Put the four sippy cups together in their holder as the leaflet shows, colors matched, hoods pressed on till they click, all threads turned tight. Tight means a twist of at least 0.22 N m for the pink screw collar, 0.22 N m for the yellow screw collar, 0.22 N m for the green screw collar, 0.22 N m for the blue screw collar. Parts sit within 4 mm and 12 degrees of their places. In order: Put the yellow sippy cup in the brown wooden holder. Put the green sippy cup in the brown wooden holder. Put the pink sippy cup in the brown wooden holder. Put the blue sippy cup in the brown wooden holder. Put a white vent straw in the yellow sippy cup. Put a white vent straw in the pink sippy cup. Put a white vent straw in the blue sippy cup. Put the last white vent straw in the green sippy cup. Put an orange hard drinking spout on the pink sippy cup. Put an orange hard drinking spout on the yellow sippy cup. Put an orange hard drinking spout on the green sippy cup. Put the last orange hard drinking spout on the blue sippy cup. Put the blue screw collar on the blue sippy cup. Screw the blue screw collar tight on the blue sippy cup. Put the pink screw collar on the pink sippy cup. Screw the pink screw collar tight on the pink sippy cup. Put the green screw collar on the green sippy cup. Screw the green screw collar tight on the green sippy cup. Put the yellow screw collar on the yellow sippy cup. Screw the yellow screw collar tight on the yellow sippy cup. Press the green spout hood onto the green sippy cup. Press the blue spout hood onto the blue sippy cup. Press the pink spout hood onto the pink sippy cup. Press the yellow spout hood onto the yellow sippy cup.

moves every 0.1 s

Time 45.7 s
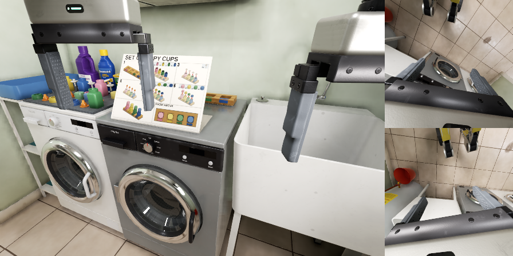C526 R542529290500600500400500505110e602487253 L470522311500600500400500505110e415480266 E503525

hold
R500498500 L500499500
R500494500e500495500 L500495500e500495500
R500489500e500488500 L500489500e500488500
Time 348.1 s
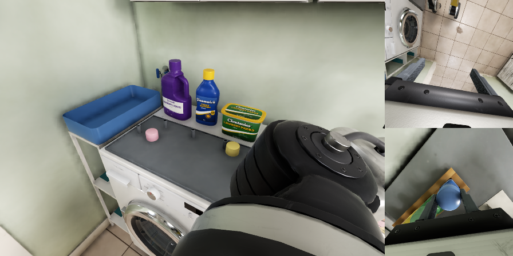C535 R655596354517598510550500414053e593549300 L409519233500600500455500411110e429476165 E437534

hold
hold
R500505500500500501500
R500502500
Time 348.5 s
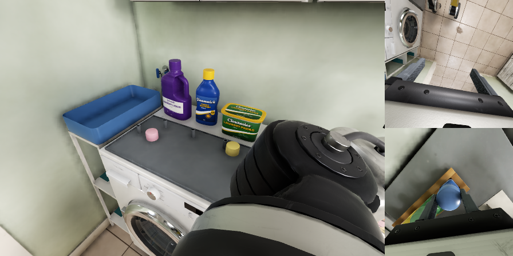C535 R655596354517598510551500414053e593548300 L409519233500600500455500411110e429476165 E437534

R500501500
hold
hold
R500501500500500500513
hold
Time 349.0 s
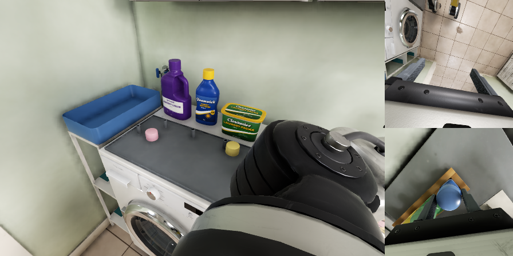C535 R655596354517598509551500414066e593548299 L409518233500600500455500411110e428476165 E437534

hold
hold
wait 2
R500488500
R498476501501500501500
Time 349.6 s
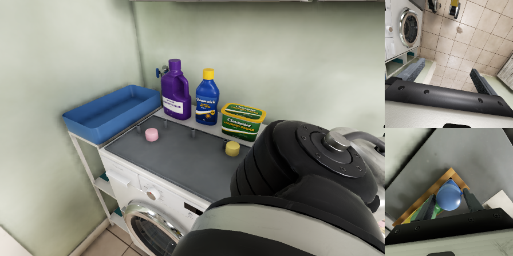C535 R655595354517598509551500414066e593547299 L409518233500600500455500411110e428476164 E437534

R489470507501498500500
R479473514500495500500e500499497
R466483522500491499500
R457494528501489499500
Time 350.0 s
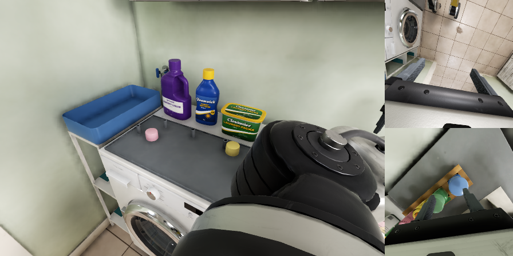C535 R646584360516598512557500418066e594547298 L409518233500600500455500411110e428476165 E437534

R453500531501488500500
R452500531500488500500
R451500532500488500500e493510512
R451500531501488500500e493509515
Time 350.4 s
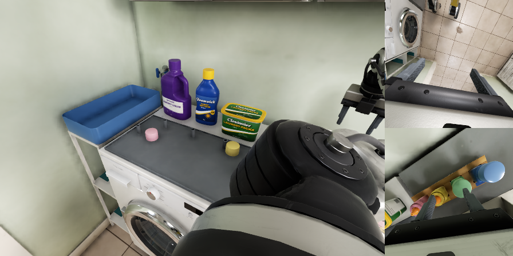C535 R625584373515598515570500429066e592551300 L409518233500600500455500411110e428476165 E437534

R451500532501488500500e492506516
R452500531501488499500e492504518
R452499531501488499500e491502520
R451499531501488500500e489501522
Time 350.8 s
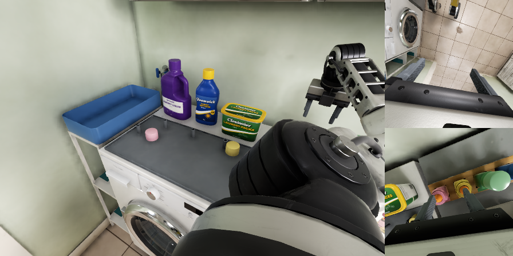C535 R605583386514597519582500443066e589553308 L409518233500600500455500411110e428476165 E437534

R451499531501488500500e488498524
R452500531501488500500e487496524
R452500531501488500500e485495525
R451499531501488500500e483494526
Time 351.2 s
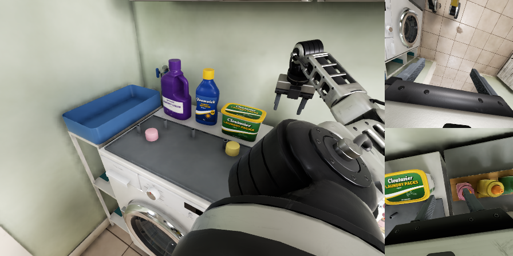C535 R584583400510597523591500458066e583552318 L409518233500600500455500411110e428476165 E437534

R449499528502487500500e483494525
R448499524502487500500e484492522
R446499519501488500500e484492519
R445499515501488500500e484492518
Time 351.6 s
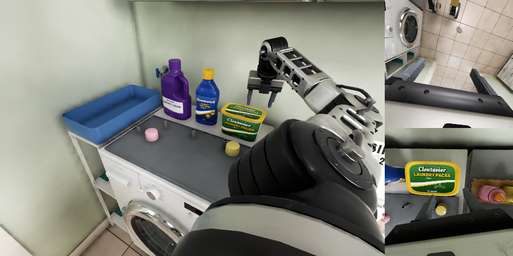C535 R561583410506596526597500476066e575548328 L409518233500600500455500411110e428476165 E437534

R444499510502487500500e486493515
R443499506502488500500e486492514
R443499502501488500500e485491514
R443500501501488501500e484491514
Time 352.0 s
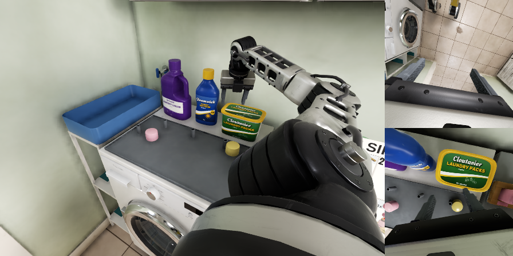C535 R540583413502596528600500491066e569545335 L409518233500600500455500411110e428476165 E437534

R442501501501488501500
R442502500501488500500
R443506500501488500500
R444511500501488501500
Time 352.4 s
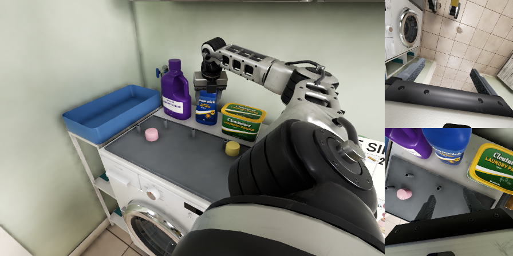C535 R512584413497595530599500512066e560538342 L409518233500600500455500411110e428476165 E437534

R445516500501488501500
R446519500501489501500
R448523501501489501500
R449525501501489501500
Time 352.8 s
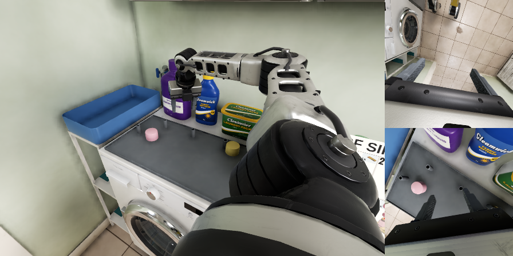C535 R488592413491595530596500528066e546533348 L409518233500600500455500411110e428476165 E437534

R450526500502490501500e458491510
R450527500502490501500e455494508
R451525501501489501500e454502505
R454525500501490500500
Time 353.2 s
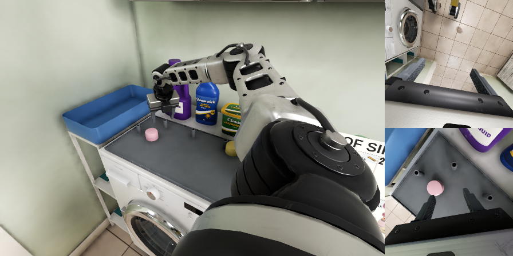C535 R469602413486594530591501541066e527531351 L409518233500600500455500411110e428476165 E437534

R465519500501493500500
R478512500501495501500
R489506501
R495502501
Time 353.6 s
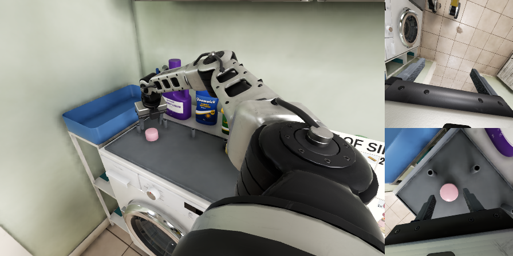C535 R456610413483594529587501550066e516534351 L409518233500600500455500411110e428476165 E437534

hold
R500500500
hold
hold
R500500500
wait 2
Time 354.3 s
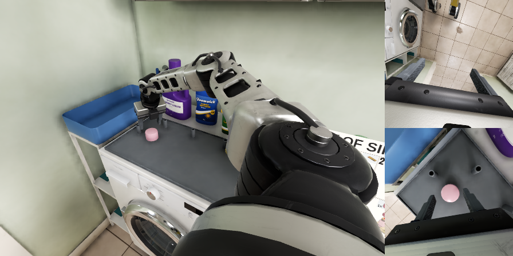C535 R455610413482594529587501550066e515534351 L409518233500600500455500411110e428476165 E437534

R500508500
R500516501500499499500
R500522501
R500524501
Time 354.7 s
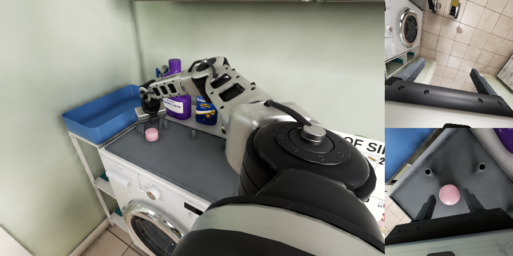C535 R455617413483594529586500551066e513537351 L409518233500600500455500411110e429476165 E437534

R501521501
R500515501
R500508500
hold
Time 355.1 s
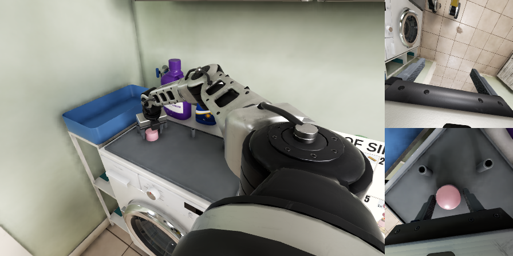C535 R455622414483594529586500551066e510541350 L409518233500600500455500411110e429476165 E437534

hold
hold
R500500500500500500474
hold
hold
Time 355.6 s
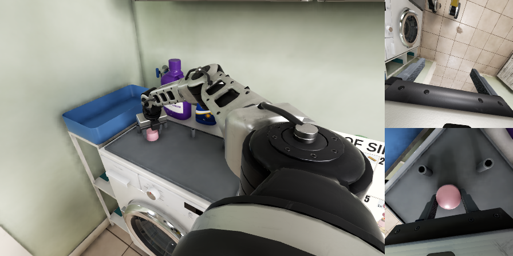C535 R455622414483594529586500551053e510541350 L409518233500600500455500411110e428476165 E437534

hold
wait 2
R503488500501500500500
R508476499
R524473496
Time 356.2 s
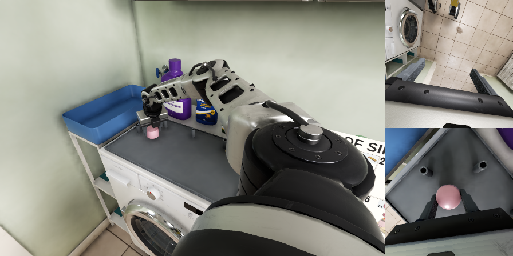C535 R456619414483594530586499551053e515538351 L409518233500600500455500411110e429476164 E437534

R539477492
R549483489
R551486488
R552486489
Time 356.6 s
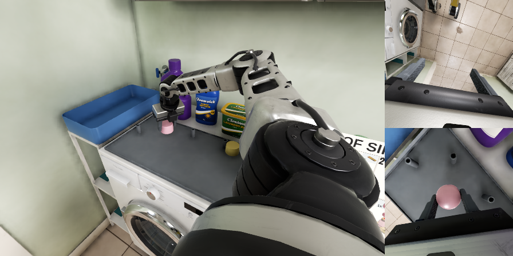C535 R476609409483594530586499551053e538534350 L409518233500600500455500411110e428476165 E437534

R552485490
R553486489
R553487489
R553487490
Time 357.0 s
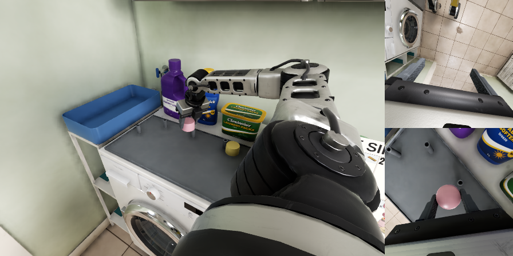C535 R498603405483594530586500551053e561538341 L409518233500600500455500411110e428476165 E437534

R552486490
R552486489
R552486489e531510470
R552486490e527510470
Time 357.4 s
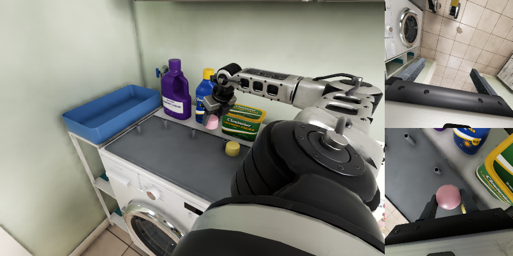C535 R521597400483594530586500551053e577542328 L409518233500600500455500411110e428476165 E437534

R552487490e524508470
R552487489e521505471
R553487489e519503471
R553487490e516504472
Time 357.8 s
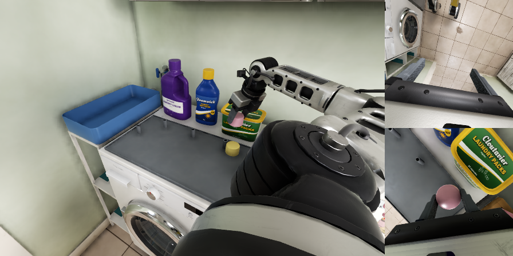C535 R543591396483594530586500551053e586545315 L409518233500600500455500411110e428476165 E437534

R552489490
R552490489
R553491489e510500477
R552492489e508500480
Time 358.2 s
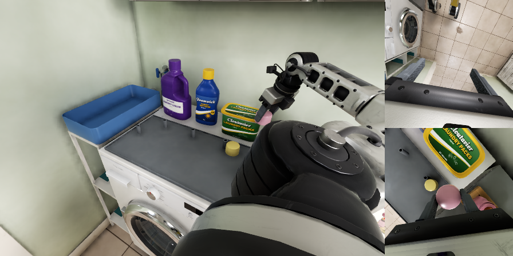C535 R563587392483594530586500551053e591546305 L409518233500600500455500411110e428476165 E437534

R549494490e506499484
R538496493e504498489
R525497496e502498494
R513499498e501499496
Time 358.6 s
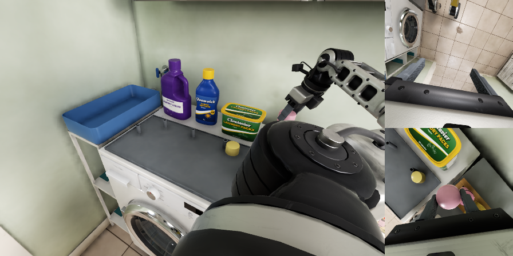C535 R582584388483594530586500551053e593545300 L409518233500600500455500411110e428476165 E437534

R506500499e500501498
R502500499
hold
hold
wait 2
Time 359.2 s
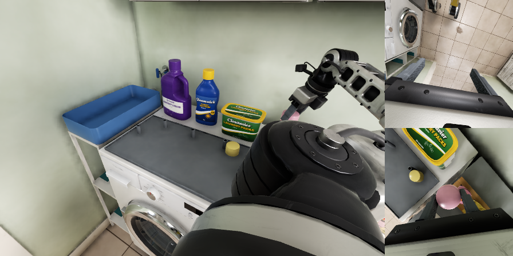C535 R584584387483594530586500551053e593545300 L409519233500600500455500411110e428476164 E437534

R509501500
R518502501
R523502501
R522504501
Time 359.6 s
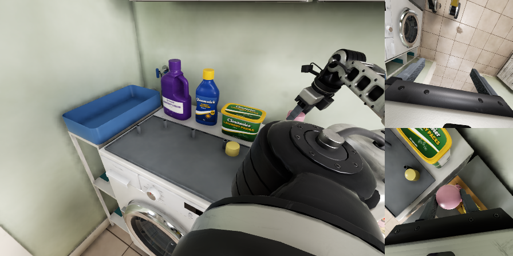C535 R591585388483594529586500551053e593545300 L409518233500600500455500411110e428476164 E437534

R516512500
R509519500
R504518500
R502513500
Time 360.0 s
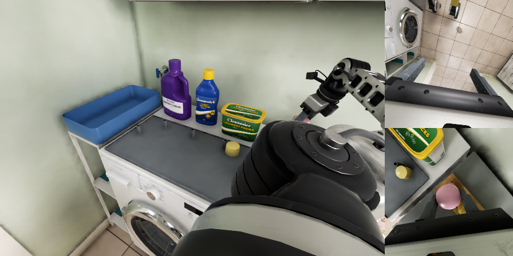C535 R595591388483594530586500551053e593547300 L409518233500600500455500411110e428476164 E437534

R500510500
R500508500
R500505500
hold
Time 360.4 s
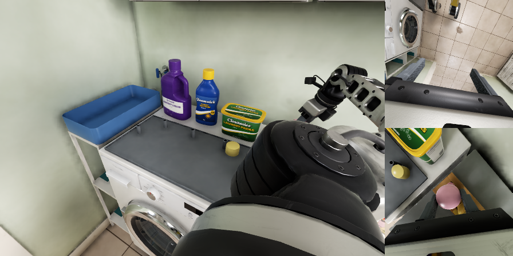C535 R595595388483594530586500551053e593548300 L409518233500600500455500411110e428476164 E437534

hold
hold
R500503500
R500507500e499506500
R500509500e498509500
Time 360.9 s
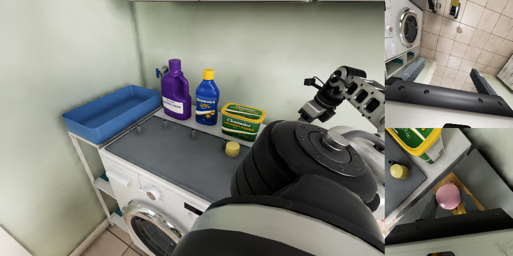C535 R595596388483594530586500551053e593549301 L409518233500600500455500411110e428476165 E437534

R500510500e499505500
Re499504500
R501509500499500500500
hold
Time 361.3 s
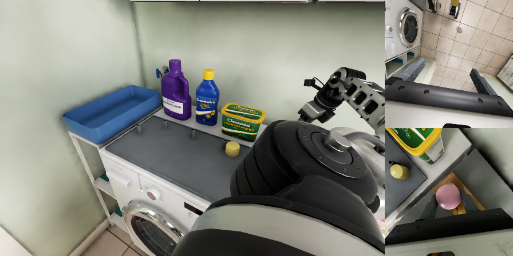C535 R596596388482594530586500551053e592550301 L409519233500600500455500411110e429476165 E437534

hold
R500505500
R500501500
hold
hold
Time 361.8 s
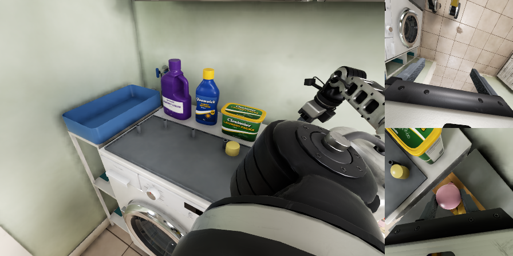C535 R595596388482594530586500551053e592550300 L409518233500600500455500411110e428476165 E437534

hold
R500501500500500500513
hold
hold
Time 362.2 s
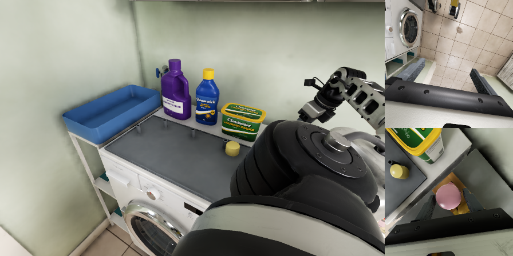C535 R595596388482594530586500551066e592550300 L409518233500600500455500411110e428476165 E437534

hold
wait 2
R500489500
R498478500
R490473500498497499500
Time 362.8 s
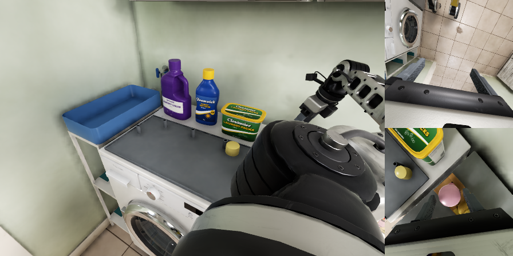C535 R595590387483594529586500551066e593548300 L409518233500600500455500411110e428476165 E437534

R479476501496494498500
R464489502495491497500
R454503502494488495500e495495514
R449510501493486494500e492498520
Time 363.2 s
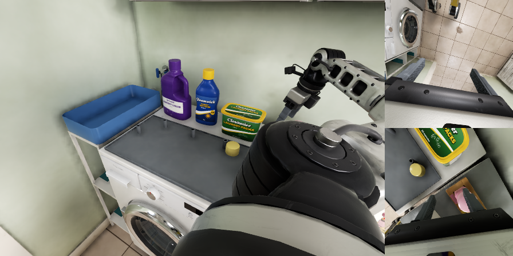C535 R581587388484596521579500561066e592543305 L409518233500600500455500411110e428476165 E437534

R449511501492486494500e490497522
R449512502493487494500e488495525
R450514502494487494500e486495526
R454521502494487494500e484497526
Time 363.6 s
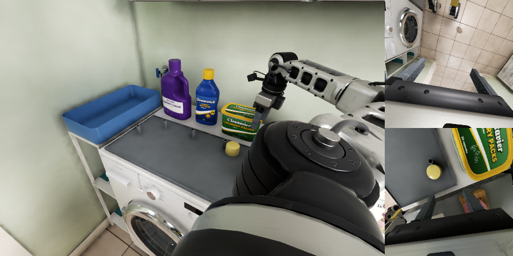C535 R559592389491599508565500576066e587541316 L409518233500600500455500411110e428476165 E437534

R459528502495488494500
R465534502496490495500
R470535501497492496500
R479528501498495497500
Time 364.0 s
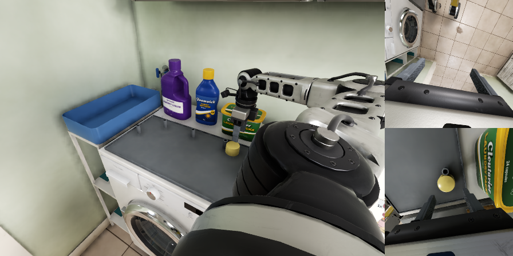C535 R542607389499600500552500586066e579540326 L409518233500600500455500411110e428476164 E437534

R487517501499497498500
R494509500500498499500
R497504500
R499501500
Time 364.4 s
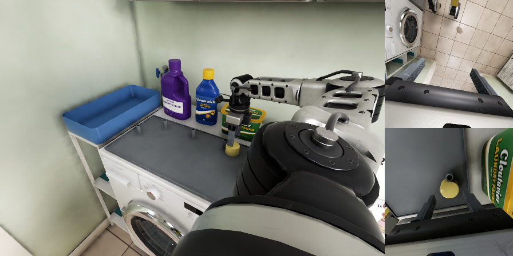C535 R540611390500600500550500587066e576539329 L409518233500600500455500411110e428476165 E437534

hold
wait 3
R501506501
R502513501e497504503
R501521501e497505502
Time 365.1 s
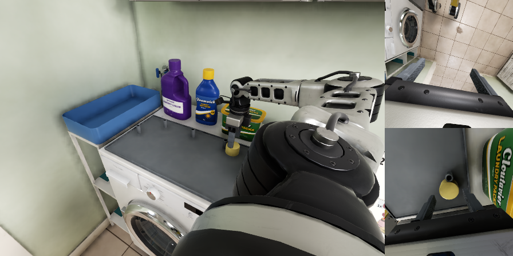C535 R540612390500600500550500587066e576540330 L409518233500600500455500411110e428476165 E437534

R500524501
R500522500
R500516500
R500509500
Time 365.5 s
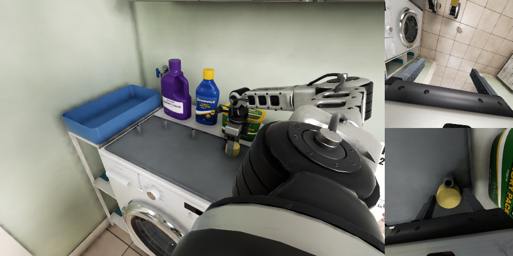C535 R540622390500600500550500587066e573541332 L409518233500600500455500411110e428476165 E437534

hold
hold
hold
R501500500500500500474
hold
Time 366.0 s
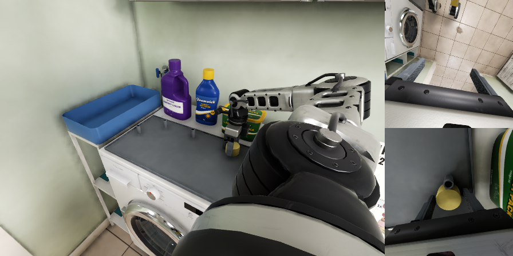C535 R540623390500600500550500587066e573541332 L409518233500600500455500411110e428476165 E437534

R500500500
hold
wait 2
R500488500
R501476500
